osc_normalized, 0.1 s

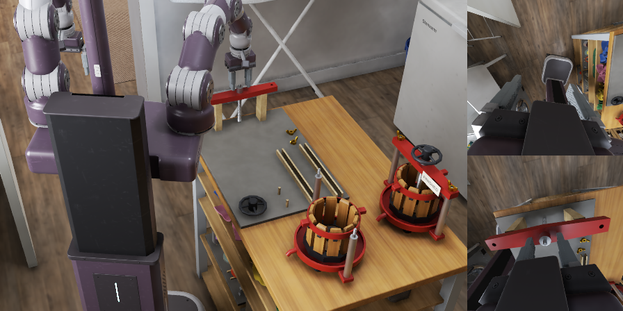R 551 -287 179, 0 0 -100, 43 -90 0, 46. L 346 226 340, 0 0 -100, 0 -100 0, 94. Base. Camera -1302 -405 1408, 77 6 -64, 8 -100 1

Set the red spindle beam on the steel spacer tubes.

[0.000, -0.004, -0.034, 0.000, 0.000, 0.000, 0.25, 0.000, 0.000, 0.000, 0.000, 0.000, 0.000, -1.00, 0.000, 0.000, 0.000]
